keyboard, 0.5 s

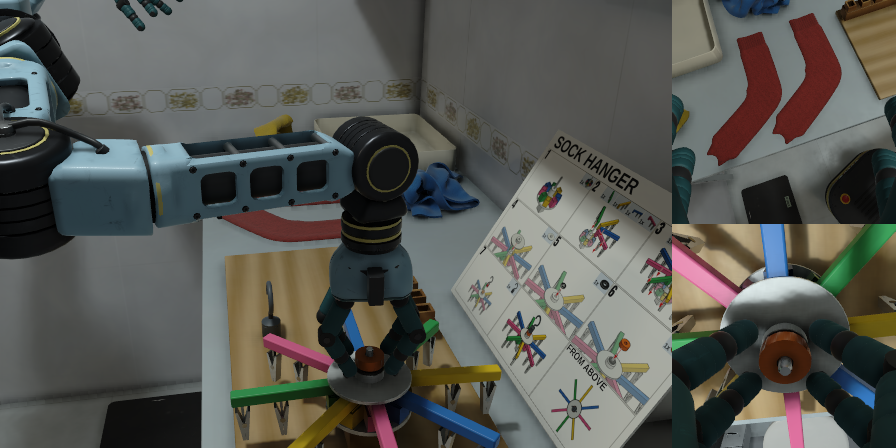R 34 416 584, 0 100 0, 100 0 6, 28, tips 18 -22 131, 19 22 131, -19 22 131, -19 -22 131. L -329 135 1270, 68 73 -3, -14 9 -99, 112, tips 19 66 131, 19 -66 131, -19 -66 131, -19 66 131. Base. Camera 1339, 0 41 91, 100 0 0

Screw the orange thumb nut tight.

R> x13 thumb 0 9 0 index 0 -6 0 middle 0 -7 0 ring 0 7 0
